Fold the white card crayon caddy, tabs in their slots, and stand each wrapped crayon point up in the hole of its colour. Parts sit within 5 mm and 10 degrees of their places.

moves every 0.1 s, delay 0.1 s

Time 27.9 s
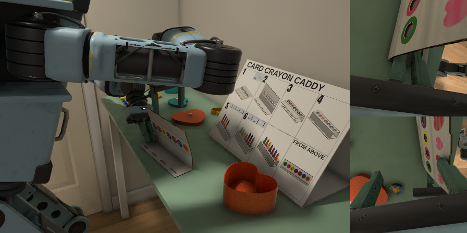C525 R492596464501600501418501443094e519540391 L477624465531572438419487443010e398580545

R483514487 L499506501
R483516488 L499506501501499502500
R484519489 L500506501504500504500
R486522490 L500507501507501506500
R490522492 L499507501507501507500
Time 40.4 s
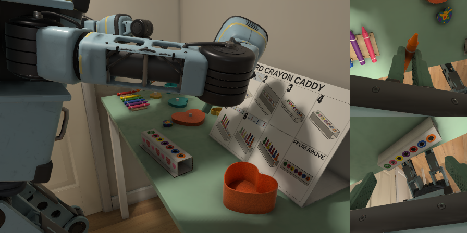C525 R516581444453588495511500401110e520537372 L472592527512597481507480402013e394541566

L508499463498509483500
L507499463498508483500
L505500462498508484500
L504500462498509484500
L504501462498509483500
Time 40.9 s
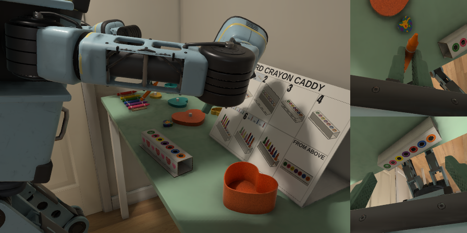C525 R516581444453588495511500401110e520537372 L476591507538589473484478404013e392546565

L503501462498509483500
L502501462498508483500e500515495
L501501462498508483500
L500502462498509484500
L500503462498509484500
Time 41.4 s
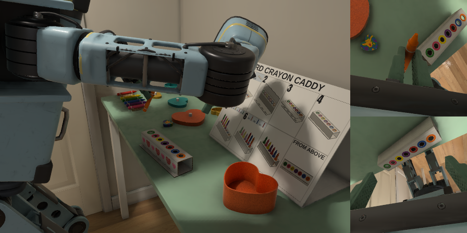C525 R516582444453588495511500401110e520537372 L477592486558572463462483409013e391555562

L500504462498508483500
L500505462498508483500
L501506464498508484500
L503508471498507486500
L505510478499506489500
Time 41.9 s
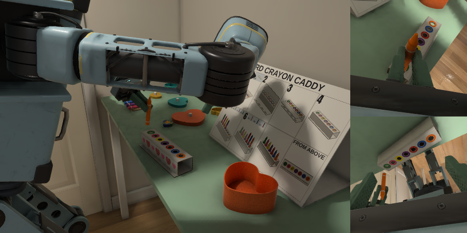C525 R516581444453588495511500401110e520537372 L477595466570551450445495417013e391570555

L504509484499504493500
L503506489499502495500
L502504494500501497500
L501502497500501498500
hold
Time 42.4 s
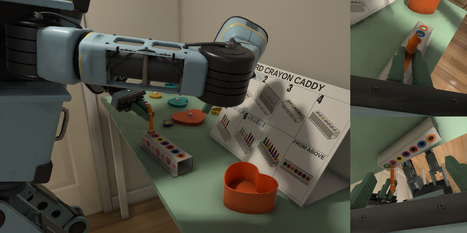C525 R516581444453588495511500401110e520537372 L479598459572543446440500420013e391578549

hold
hold
L510500487
L519500475e529510481
L522499470
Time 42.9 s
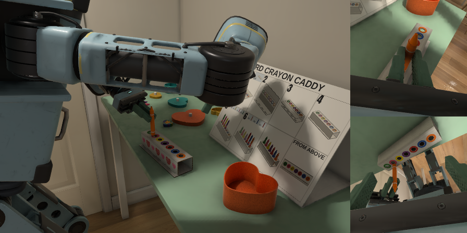C525 R516581444453588495511500401110e520537372 L482598455572542445440500420013e393579547

L522499471
L522499471
L521500471
L521500470
L521499471
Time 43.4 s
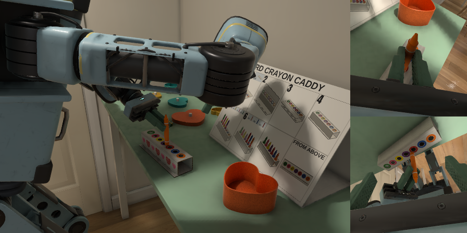C525 R516581444453588495512500401110e520537372 L494598439572542445440500420013e409585533

L518499476e522500478
L514500481
L510500486
L507500490
L504500494
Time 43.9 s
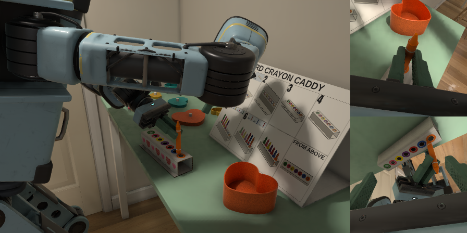C525 R516582444453588495511500401110e520537372 L502598428572542445440500420013e419586522

L502500496
hold
hold
hold
L501502500
L501505500
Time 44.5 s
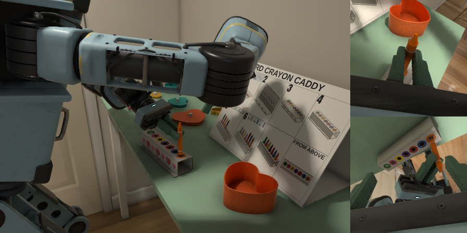C525 R516582444453588495511500401110e520537372 L503598426572542445440500420013e420586520

L500506500
L500506501
L500505501
L500505500
hold
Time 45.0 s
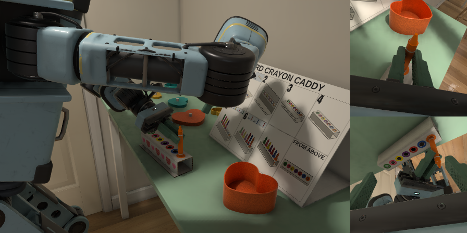C525 R516582444453588495511500401110e520537372 L503601426572542445440500420013e419587519

hold
hold
L500507500
L500515500
L500519500
L500517500
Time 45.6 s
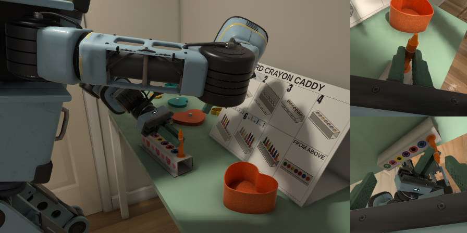C525 R516582444453588495511500401110e520537372 L503605426572542445440500420013e418588519

L500513500
L500509500
L500505500
L500502500500500500514
L500501500500500500509
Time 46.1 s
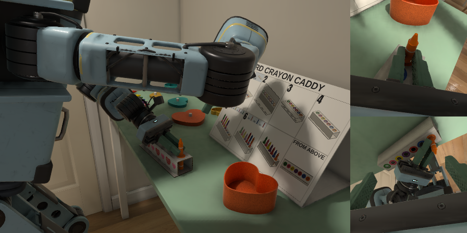C525 R516582444453588495511500401110e521537372 L503611426572542445440500420013e416590517

L500500500
hold
L499499501
L490494508
L481488517500499501500
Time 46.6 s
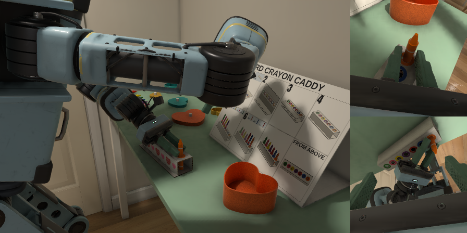C525 R516582444453588495511500401110e521537372 L503611426572542445440500420022e416591517

L481482528501496507500e494488528
L485478537502493514500
L486479543502492517500
L485483545502492518500
L484486548502491518500
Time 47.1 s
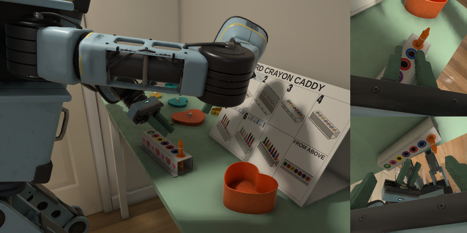C525 R516581444453588495511500401110e521538372 L494602443569555453448492415022e413584532

L484488549502491517500e493473530
L484491549502491517500e491473529
L484493549502491518500e489474527
L483495550502491518500e487476525
L483496551502491518500e485477523
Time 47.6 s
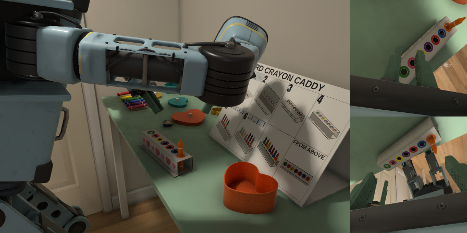C525 R516582444453588495511500401110e520537372 L485596469555576465467481407022e408570547

L482498550501491518500e484478521
L482498550501491518500
L482500551502491518500
L482501551502492517500
L482502550502492517500
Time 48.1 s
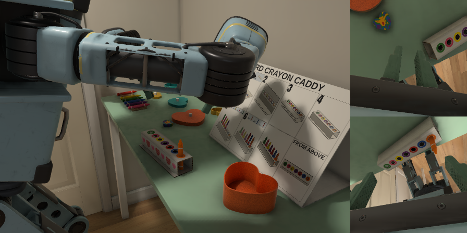C525 R516581444453588495511500401110e520537372 L476594496532591475490477403022e399559558

L482503549502491518500
L482505549502491518500
L482507549502491517500
L482509549502491517500
L482511548502491517500
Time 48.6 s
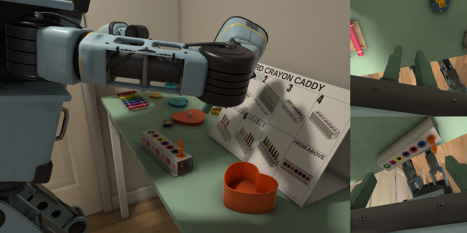C525 R516582444453588495511500401110e520537372 L466597523505598481513481403022e392552563

L482514546502491517500e499493502
L483516546502492517500e503494501
L483519545502492517500
L484524541502492516500
L488527533502493513500
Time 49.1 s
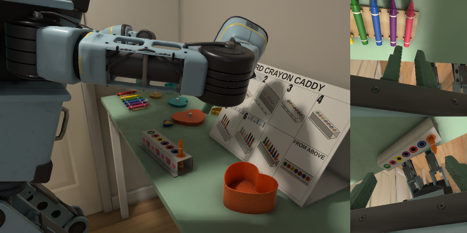C525 R516582444453588495511500401110e520537372 L456605549476595482534491406022e392550564

L491528524502495510500
L494522515502497506500
L497514509502499503500
L499507504
L500503501500500500500
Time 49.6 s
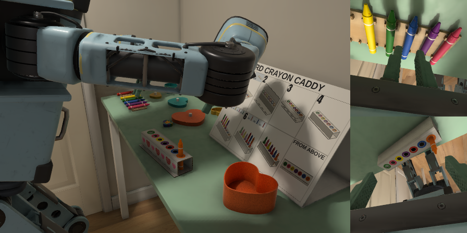C525 R516582444453588495511500401110e520537372 L451617561462591482542500409022e397553561

hold
hold
L501507500
L501514500
L500516499
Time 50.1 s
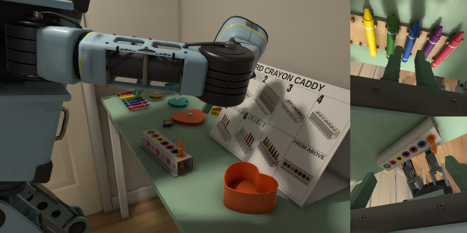C525 R516581444453588495511500401110e520537372 L451619561462591482542500409022e397554561

L500512500
L500508500
L500504500
L500502500
L500502500500500500488
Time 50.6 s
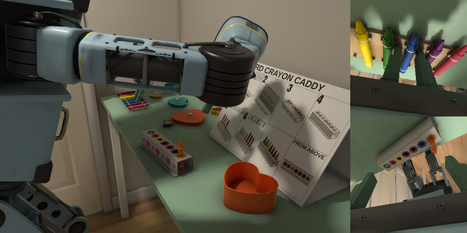C525 R516581444453588495511500401110e520537372 L451624561462591482542500409022e398557560

hold
hold
hold
L500500500
L500490500500500500496
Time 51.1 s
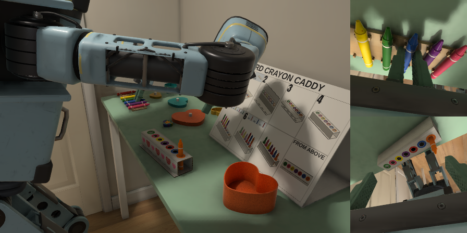C525 R516582443453588495511500401110e520537372 L451624561462591482542500409013e398557560

L501477498500500499500
L506466490499503493500e488485509
L510462480498507487500e484483511
L515464471498508484500
L519470465498508484500
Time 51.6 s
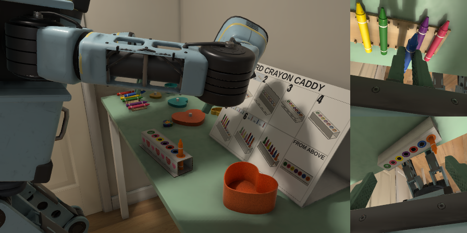C525 R516581444453588495511500401110e520537372 L454611557471594483537495407013e393551563

L522475460498509484500
L523479458498509484500
L523483457498508484500
L522485456498508483500
L522488454498509483500
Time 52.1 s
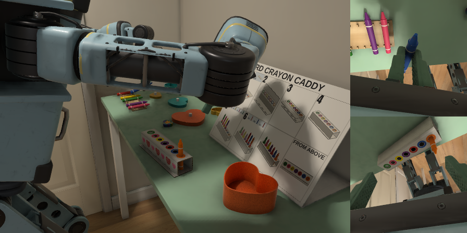C525 R516581444453588495511500401110e520537372 L465598535498598483519483403013e392550564

L521490453498509483500e509506496
L521492453498509483500e510507495
L520492452498509484500e512509493
L518494451498508484500e513512491
L517495451498508483500e513514490
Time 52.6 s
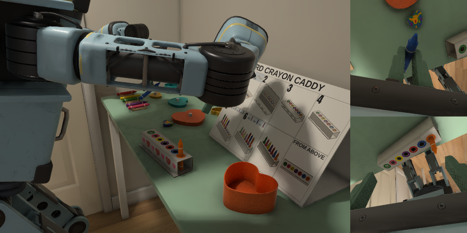C525 R516581444453588495511500401110e520537372 L477592510525594478495478403013e398554561

L516497451498509483500e514516488
L516497451498509483500e515517486
L515498449498509483500e515519483
L514499449498509483500e515520481
L513500450498508483500e514521480
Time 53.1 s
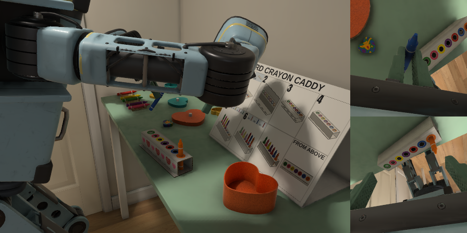C525 R516581444453588495511500401110e520537372 L486591482549581468473480406013e406563553

L511501450498508483500
L511502449498509483500
L511504449498509483500
L511506450498508484500
L512508453498508484500
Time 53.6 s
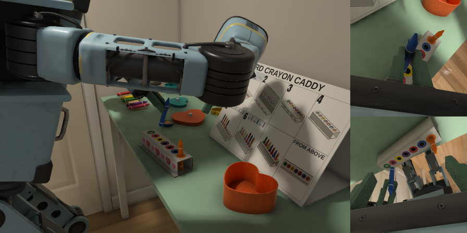C525 R516581444453588495511500401110e520537372 L492591454565562456452488413013e413575540

L512511461498507486500
L511513471499505489500e503513481
L509511480499504493500e502508487
L506508487500503495500e501506490
L503506493500501497500e500504494
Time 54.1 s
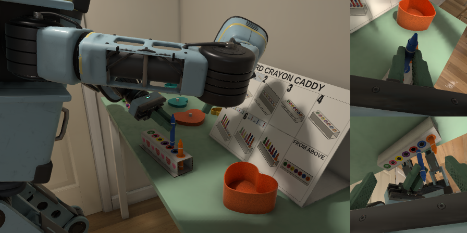C525 R516581444453588495511500401110e520537372 L498596435572544446441498419013e416585527

L502504496e500503497
Le500501498
L501500500500500500500
hold
hold
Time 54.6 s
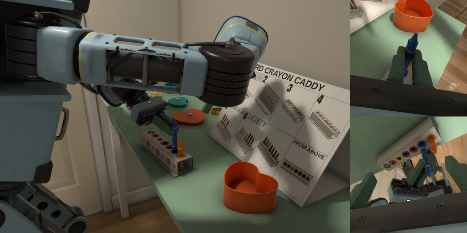C525 R516581444453588495511500401110e520537372 L499598432572542446440500420013e416586525

L500502500
L500505500
L500507500
L500506500
L500505500
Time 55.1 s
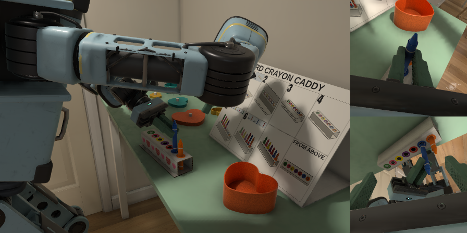C525 R516582444453588495511500401110e520537372 L499600432572542446440500420013e415587525

L500505500
hold
hold
hold
L500507500
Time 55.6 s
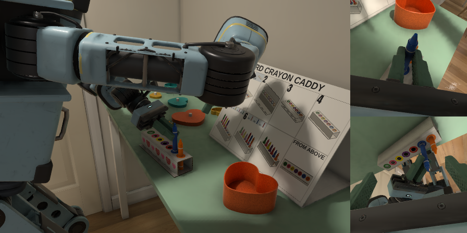C525 R516582444453588495511500401110e520537372 L499602432572542446440500420013e414587525

L500515500
L500518500
L500517500
L500514500
L500509500
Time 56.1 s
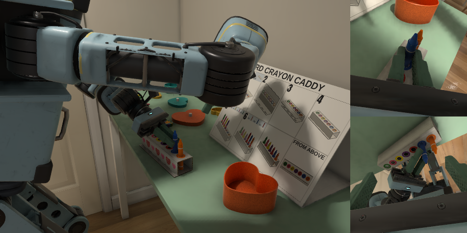C525 R516582444453588495511500401110e520537372 L499609432572542446440500420013e412590523

L500505500
L500502500500500500515
L500501500500500500509
hold
hold
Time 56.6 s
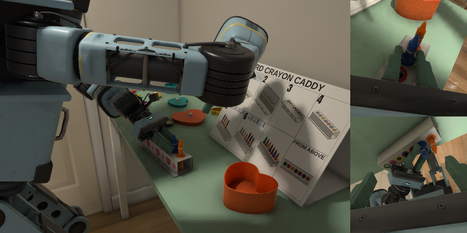C525 R516581444453588495511500401110e520537372 L499611432572542446440500420022e411590523

L498499501
L490494507
L482488516500500501500
L482483530501497507500
L486480541501493513500e498477533
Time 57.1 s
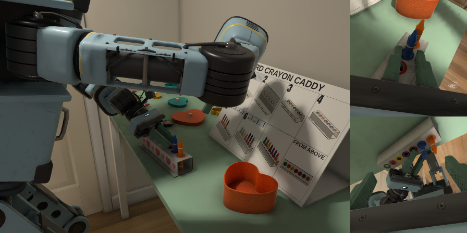C525 R516582443453588495511500401110e520537372 L495609436572543446440500420022e408590527

L490482546501491516500
L492485549502491517500
L492488551502492518500
L492490552502492518500
L492491552502491517500
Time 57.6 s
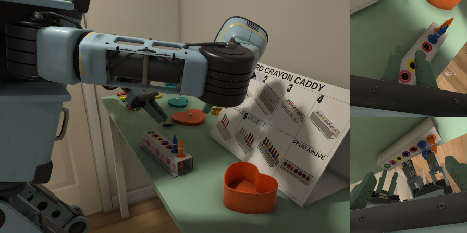C525 R516581444453588495511500401110e520537372 L489600461564564457455487412022e406576544

L492492552502491517500e492469525
L492494553502492517500
L491495553502492517500
L490496552502491517500
L489496553502491517500
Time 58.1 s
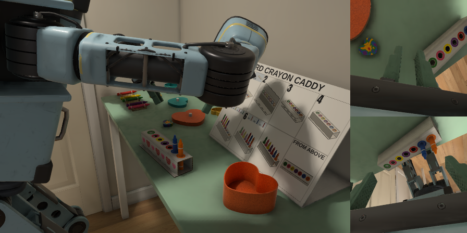C525 R516582444453588495511500401110e520537372 L484596489547583469475479406022e401561557

L488498552502491517500
L487499552502491517500
L485500551502492517500
L483500551502492517500e493483508
L482501550502491517500
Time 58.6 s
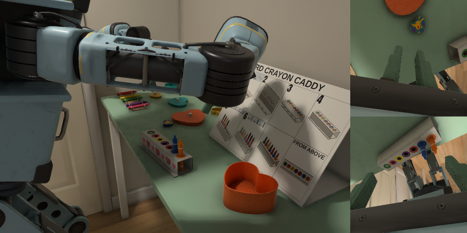C525 R516582444453588495511500401110e520537372 L477595518523595478498478403022e395552562

L481501550502491517500
L479503548502492517500
L477504548502492517500
L475505547502491517500
L474506546502491517500
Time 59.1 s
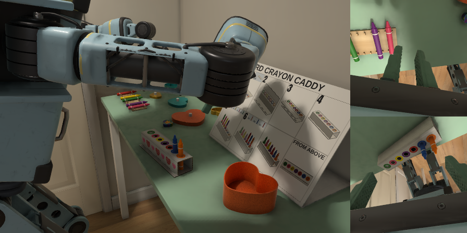C525 R516581444453588495511500401110e521538372 L466596545495598482520484403022e393546565

L473508545502492517500e501494501
L472510544502492516500e502493501
L471512543503492515500e503497500
L471515542502493514500
L472520540501496509500
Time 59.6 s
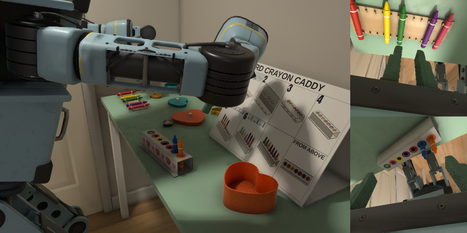C525 R516581444453588495511500401110e520537372 L451601569468593482539496408022e393543565

L474525539
L480528533
L486529525
L492522517
L495514510
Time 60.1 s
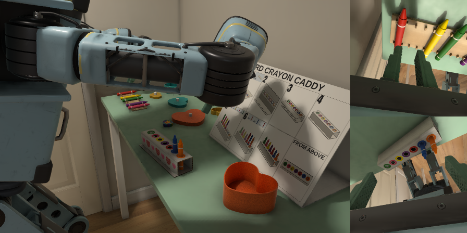C525 R516581444453588495511500401110e520537372 L439614588461590481542499409022e393547564

L498506505
hold
hold
hold
L500507500
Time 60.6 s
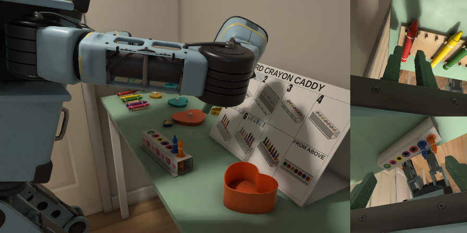C525 R516581444453588495511500401110e520537372 L437618591461590482542500409022e394549564

L499514500
L499515500
L500512500
L500508500
L500505500
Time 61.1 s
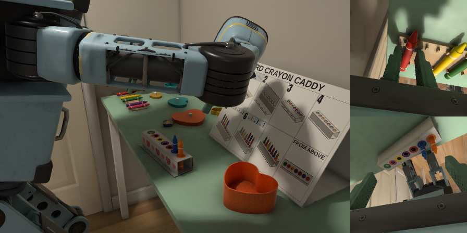C525 R516582444453588495511500401110e520537372 L437624591461590482542500409022e395551563

hold
hold
L500501500500500500488
hold
hold
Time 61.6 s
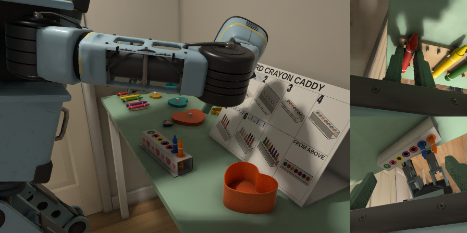C525 R516582444453588495511500401110e520537372 L437624591461590482542500409013e396552562

hold
L500499500
L500490500500500499496
L501477498
L507466488500500500500e491483507
